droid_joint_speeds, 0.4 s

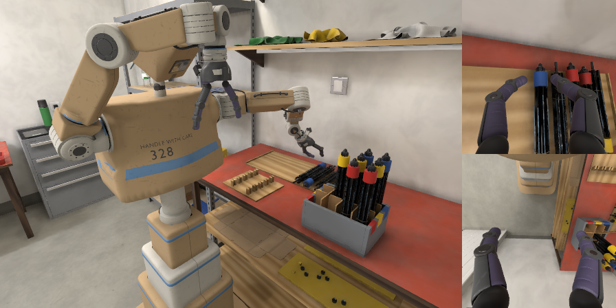R joints 154 -18 -138 56 69 96 -156, 283 32 1269, 0 0 -100, 0 100 0, 126, tips 0 -74 146, 0 74 147. L joints 98 46 117 94 45 -38 -38, 163 795 889, 29 60 -75, 93 0 36, 40, tips 0 28 146, 0 -28 147. Torso joints 517. Base. Camera 815 -394 1447, -70 61 -39, 67 74 -4

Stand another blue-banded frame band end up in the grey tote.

[0.00, 0.01, 0.00, 0.00, 0.00, 0.00, 0.00, 0.00, 0.000, 0.000, 0.000, 0.000, 0.000, 0.000, -0.19, 0.08, 0.33, -0.33, -0.30, 0.09, 0.18, 0.69, 0.000, 0.000, 0.000, 0.000, 0.000, 0.000, 0.000, 0.000, 0.000, 0.000]
